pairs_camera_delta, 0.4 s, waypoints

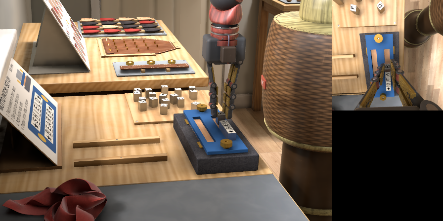R 132 -5 1329, -1 93 36, 98 -6 17, 18. Camera 555, 1 -93 -36

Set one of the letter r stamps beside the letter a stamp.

position x=+2 y=+7 z=-2 rotation rx=+0.1 ry=-0.7 rz=-0.3 grip=-6
